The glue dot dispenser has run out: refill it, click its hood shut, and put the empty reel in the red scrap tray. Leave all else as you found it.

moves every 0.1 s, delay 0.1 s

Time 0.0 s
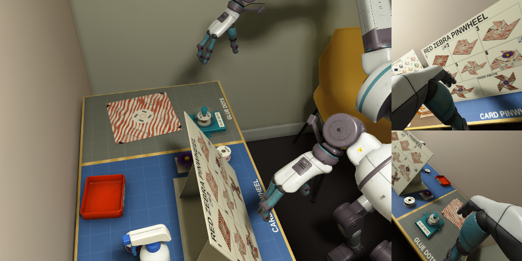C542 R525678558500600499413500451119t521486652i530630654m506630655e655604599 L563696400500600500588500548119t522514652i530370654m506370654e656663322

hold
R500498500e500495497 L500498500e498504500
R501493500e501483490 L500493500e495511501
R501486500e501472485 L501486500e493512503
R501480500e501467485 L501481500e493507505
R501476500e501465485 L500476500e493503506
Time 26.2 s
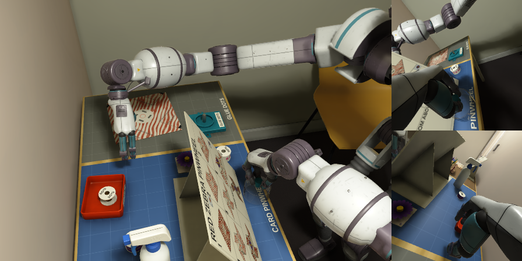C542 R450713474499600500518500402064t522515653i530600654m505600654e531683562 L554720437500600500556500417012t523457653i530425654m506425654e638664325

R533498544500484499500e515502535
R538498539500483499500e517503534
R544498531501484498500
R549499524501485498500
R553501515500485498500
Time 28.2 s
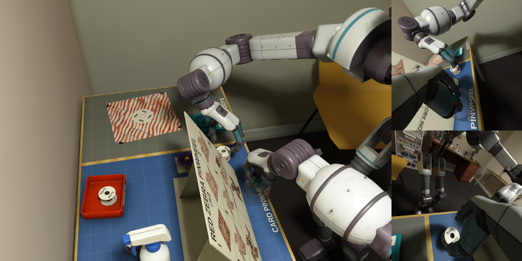C542 R528722484500600501587500451064t522515653i530600654m505600654e548690590 L554720437500600500556500417012t523457653i530425654m506425654e638664325

hold
R500509498t500499500i500502500m500502500 Lt500482494
R500518496
R500523496
R499523498
R500518500
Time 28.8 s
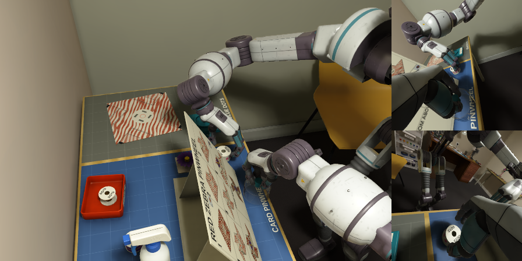C542 R528729482500600501587500451067t522515653i530602654m505602654e550693589 L554720437500600500556500417012t522457653i530425654m506425654e638664325

R500512500
R500506500
hold
hold
Rt500502500i500498500m500499500
Rt500505500i500495500m500495500
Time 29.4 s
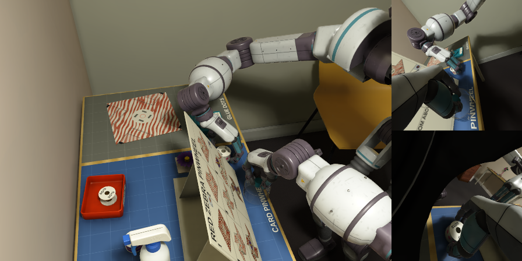C542 R528734482500600500587500451066t522515653i530602654m505602654e550694590 L554720437500600500556500417012t522457653i530425654m506425654e638664325

Rt500505500
Rt500504500i500495500m500495500
Rt500504500i500495500m500496500
Rm500496500
Rt500504500i500496500m500496500
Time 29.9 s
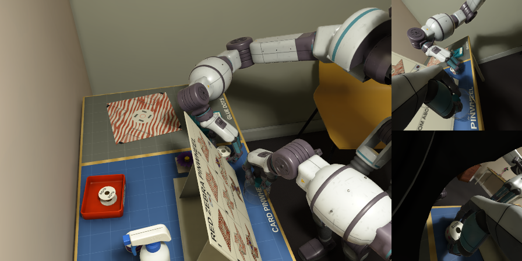C542 R528734482500600500587500451052t522521653i530594654m505594654e550694590 L554720437500600500556500417012t522457653i530425654m506425654e638664325

Rt500504500i500496500m500496500
Ri500496500m500496500
Rt500504500i500496500m500496500
Rt500499500i500501500m500496500
Rm500496500
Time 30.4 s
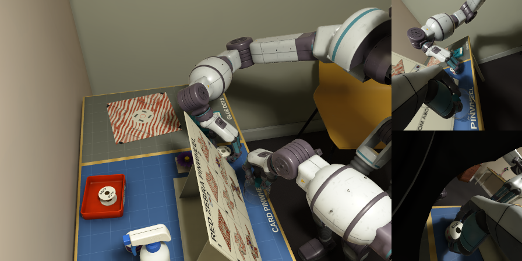C542 R528734482500600500587500451045t522524653i530591655m505589654e550694590 L554720437500600500556500417012t522457653i530425654m506425654e638664325

Rt500503499i500499500m500501500
Rt500509499i500495500m501500500
Rt500513498i500492499m500499499
Rt500512498i500492499m500496499
R500499500t501512498i500492498m500495499
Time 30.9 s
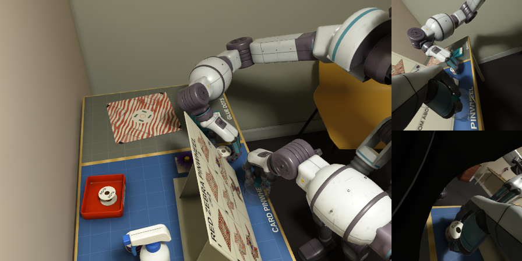C542 R528734482500600500587500451043t521526653i530590655m505589654e550694590 L554720437500600500556500417012t522457653i530425654m506425654e638664325

R500491500
R500481500
R500471500
R500465501
R498464506500501500500
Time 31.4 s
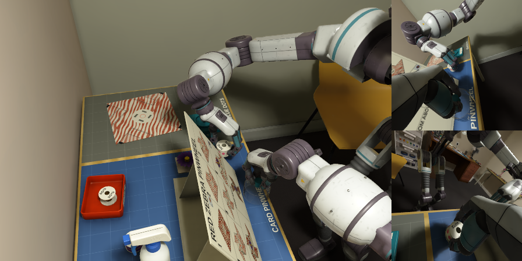C542 R528720483500600500587500451043t522526653i530590654m506588654e548691589 L554720437500600500556500417012t522457653i530425654m506425654e638664325

R495469513500503500500
R492481521500509500500 Lt502482494m500506497
R490491527500514500500
R489498533500517499500
R487500535499517500500
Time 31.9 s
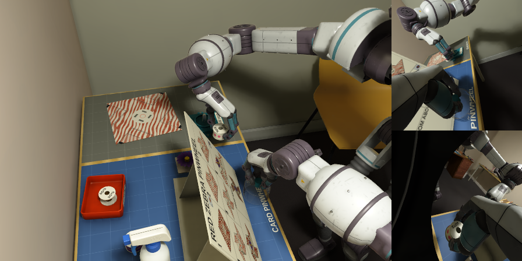C542 R523713496500600500574500433043t522526653i530590654m506588654e554680602 L554720437500600500556500417011t522457653i530425654m506425653e638664325

R486501537500517500500
R487500537500517500500
R487500536500517500500
R487500536500517500500
R487500536500516501500
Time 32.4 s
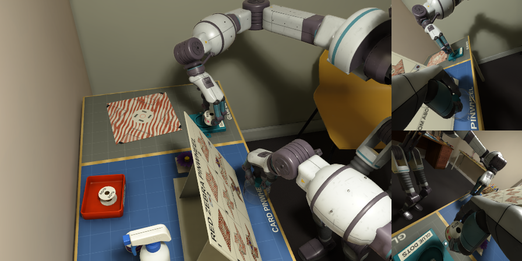C542 R516714514501600500551500414043t522526653i530590654m506588654e568658620 L554720437500600500556500417011t522457653i530425654m506425653e638664325

R488500534500515501500
R490501527500513500500
R493503519500510500500
R496507511
R498509505500501501500
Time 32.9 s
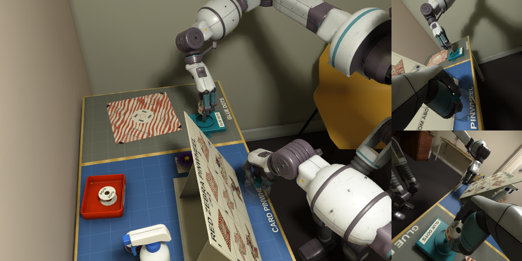C542 R511715527501600500533500406043t522526653i530590654m506588654e576639626 L554720437500600500556500417011t522457653i530425654m506425653e638664325

R499506502
hold
hold
hold
hold
R500506499
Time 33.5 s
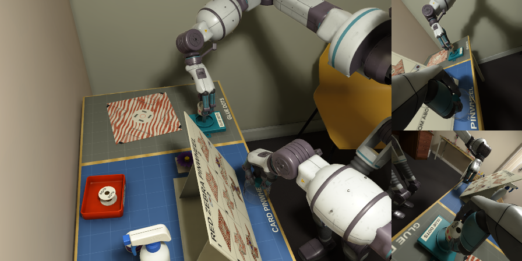C542 R511716527500600500533500406043t522526653i530590654m506588654e576639626 L554720437500600500556500417011t522457653i530425654m506425653e638664325

R500511499
R500513499
R500511500
R500507500
hold
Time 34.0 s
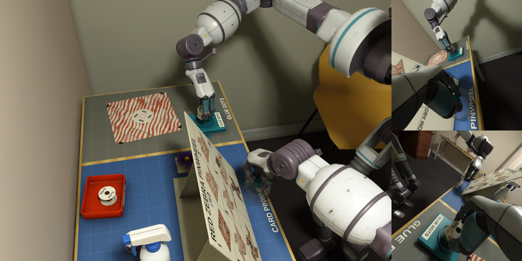C542 R511722527500600500533500406043t522526653i530590654m506588654e575641626 L554720437500600500556500417011t522457653i530425654m506425653e638664325

hold
hold
R500506500
R500512500
R500515500
R500514500
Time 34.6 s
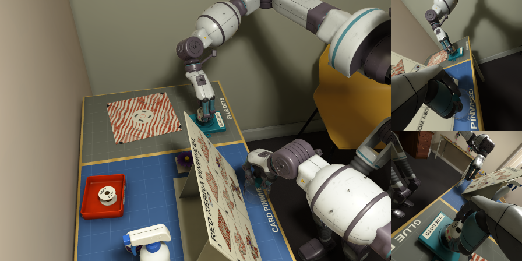C542 R511725527500600500533500406043t522526653i530590654m506588654e575643626 L554720437500600500556500417011t522457653i530425654m506425653e638664325

R500511500
R500508500
hold
hold
hold
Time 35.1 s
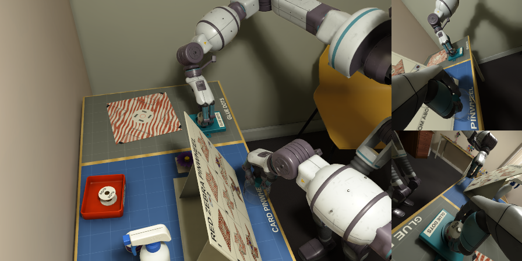C542 R511730527500600500533500406043t522526653i530589654m506588654e574645626 L554720437500600500556500417011t522457653i530425654m506425653e638664325

R500501501t501509499i499494499m500497499
Rt500503500i500498500m500499500
R500501500t500499500i500501500m500501500
hold
Ri500501500m500501500
Rt500499500i500501500m500501500
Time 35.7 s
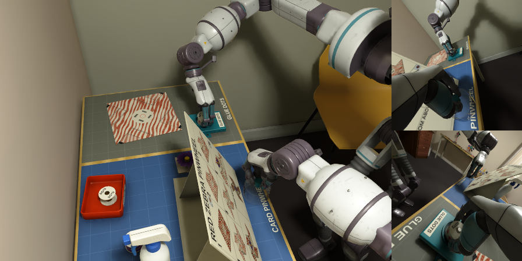C542 R511730527500600500533500406046t522524653i530591654m506590654e574645626 L554720437500600500556500417011t522457653i530425654m506425653e638664325

Rt500497500i500503500m500503500
Rt500493500i500507500m500508500
Rt500492500i500510500m500510500
Ri500507500
Rt500498500i500503500
hold
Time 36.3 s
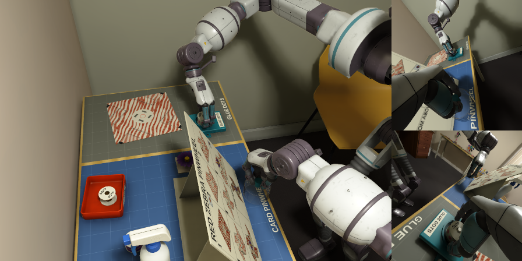C542 R511730527500600500533500406064t522516653i530601654m505600654e574645626 L554720437500600500556500417011t522457653i530425654m506425653e638664325

hold
hold
R500490500 L498498509501499500500
R500479500 L495494519502499501500
R500469501 L493490531502498502500e478499512
R499465502 L491488540503497502500e471499517
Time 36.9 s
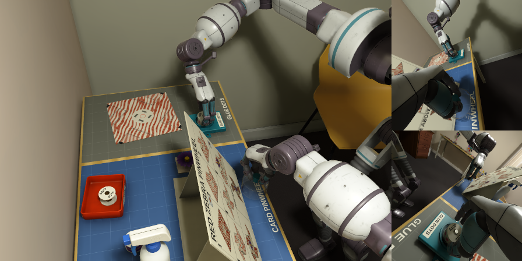C542 R511722527500600501533501406064t522516653i530601654m505600654e575641626 L552718444499600502558503418011t522457653i530425654m506425653e632664328

R491465511499501500500 L490487546503496502500e467501521
R483472523499502499500 L489486548503496503500t502480493i499514495e466502524
R476482533500502499500 L489485549504496503500t503478492i499515495e466503526
R471491539500502500500 L489486548504496503500t503475490i499517494m501507497e467504528
R469494542500503500500 L487487547504496503500t503474490i499518493m501508497e468505530
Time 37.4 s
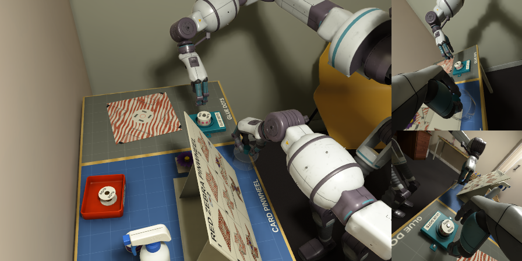C542 R501709540500600500530499405064t522516653i530601654m505600654e578635627 L546710470495600508563510423011t522457652i530425654m506425653e614665342

R469494542501503500500 L485487547504496503500t503473490i499519493e469505531
R470495541501503500500 L484489547504496503500e469507534
R471495539 L482489546504496503500e470507536
R474495534501502500500 L479490545504497503500e472506537
R479497527501502500500 L476491544504497504500e474505538
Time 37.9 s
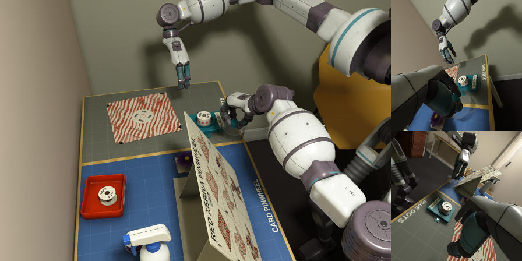C542 R485706561501600499526499403064t522516653i530601654m505600654e575641626 L535704496489598514568518429011t522457653i530425654m506425654e596667360

R485497519 L475492543504496504500
R491499512501501501500 L474493542504496503500
R496499506 L473493541504496503500
L473495539503496503500e482505538
L479507530503497503500e489508529
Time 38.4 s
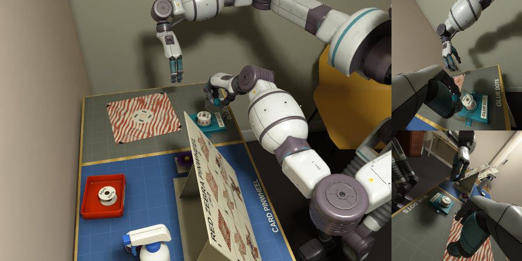C542 R480705567500600500524500403064t522516653i530601654m505600654e574644625 L519700521483597520572526436011t522457653i530425654m506425654e584670382

L486519520e494506517
L493525508501499502500e499508507
L498526501e503513501
L500524498t502476491i499517494e505516498
L501521499t502482494i499514496m500506498e504513499
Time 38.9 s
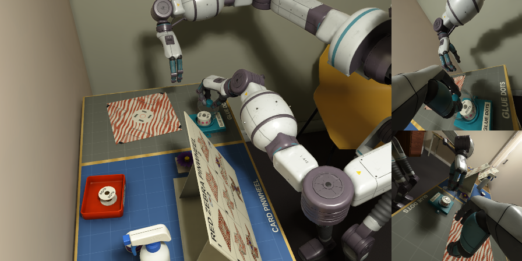C542 R480705567500600500524500403064t522516653i530601654m505600654e574644625 L517711524481596521572528437011t522457652i530425654m506425654e583675387

L501515499
L501510498
L502508498
L501507500
L497505502500500499500
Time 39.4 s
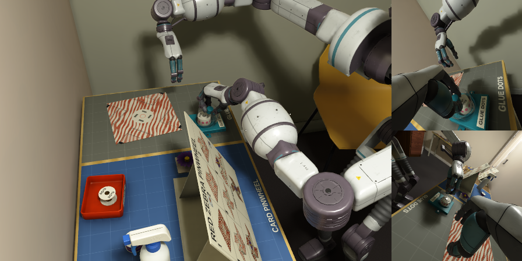C542 R480705567500600500524500403064t522516653i530601654m505600654e574643625 L517717524481596521572528437011t522457653i530425655m506425654e584679386

L493503505499500499500
L492501508498500497500
L492501509496500495500
L491501507494500493500
L492501506492500492500t502480493i499515495
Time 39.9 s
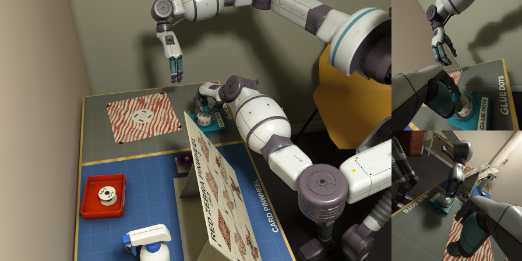C542 R480705567500600500524500403064t522516653i530601654m505600654e574644625 L514719527489598515574518435012t522457653i530425655m506426654e580674393

L493502506492500492500t502477491i499517493m501507497e488478522
L494502506492500492500t502474490i499518493m501508497
L496503504493500494500t502473489i499519492
L498504502495500496500
Li499518493
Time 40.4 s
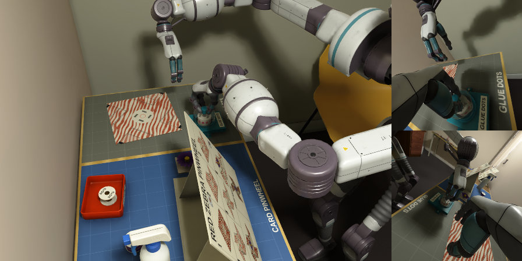C542 R480705567500600500524500403064t522516653i530601654m505600654e574644625 L512721529502600502575500434011t523457653i530426654m507426654e575666404

hold
hold
L500504499
L500507500
L500510500499499499500
